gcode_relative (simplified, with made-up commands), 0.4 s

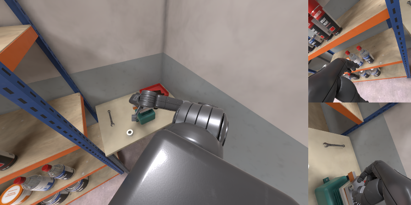R 345 -384 211, 8 -37 -92, 100 2 8, 13, tips 15 27 124, 15 65 125, 6 44 73, -10 41 65, -22 39 59. L 329 198 143, 0 0 -100, -100 8 0, 96, tips 15 12 123, 21 -106 124, 4 -106 125, -13 -107 122, -28 -104 102. Base. Head -58 47. Camera 31 -69 717, 36 -57 -74, -85 -53 0

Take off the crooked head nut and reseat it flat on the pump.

T1 G91 G1 X2.1 Y-0.6 Z-6.6 A0.0 B1.4 C-0.7 S13.3
T1 M100 (thumb) -0.1 0.0 0.7
T1 M100 (index) 0.1 3.0 0.4
T1 M100 (ring) 0.1 -0.1 0.9
